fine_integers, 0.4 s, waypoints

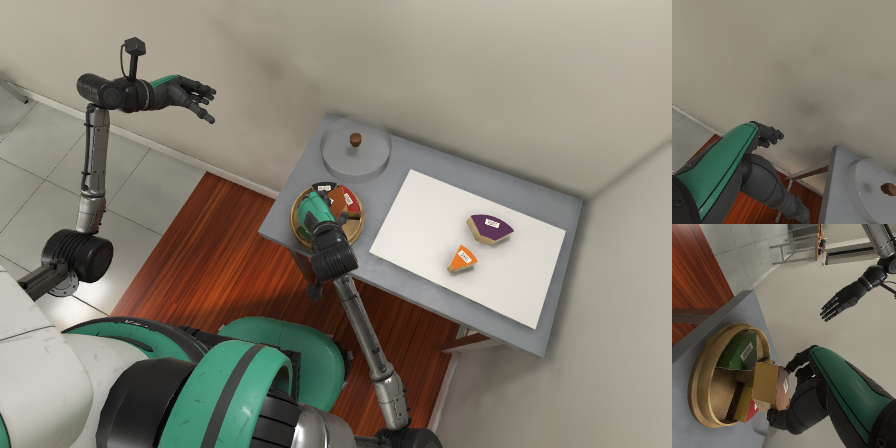R 429 -202 102, 67 -25 -69, 35 94 0, 34, tips 15 14 124, 15 80 125, 6 45 62, -10 42 56, -22 41 51. L 600 110 183, 11 -73 -68, -85 -42 31, 96, tips 15 12 123, 21 -106 124, 4 -106 125, -13 -107 122, -28 -104 102. Base. Camera 117 -326 819, 36 13 -92, 20 -98 -6
42878,-20243,10162,4100,23083,-1789,3381,1479,1367,12431,1509,8026,12528,613,4470,6234,-993,4228,5605,-2161,4147,5110,59985,11039,18267,21185,-11369,6306,9600,1504,1198,12309,2111,-10567,12423,400,-10620,12529,-1256,-10690,12154,-2816,-10437,10222,0,0,0

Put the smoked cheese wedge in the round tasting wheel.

44091,-13521,9198,1275,23391,-566,1888,1469,2861,12234,1630,6487,12317,613,4472,6225,-1040,4181,5651,-2092,4059,5179,59989,11069,18263,21174,-11370,6309,9600,1502,1195,12310,2112,-10563,12425,400,-10616,12531,-1257,-10692,12153,-2816,-10435,10224,-1,-7,-1
